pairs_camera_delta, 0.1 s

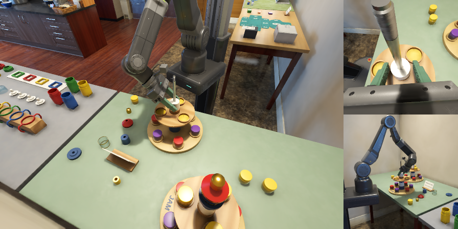R 14 -46 672, 69 59 42, -19 71 -68, 54. Base. Camera 626, -3 -70 -72

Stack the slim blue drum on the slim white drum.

position x=-4 y=-3 z=-3 rotation rx=+0.1 ry=+0.0 rz=+0.0
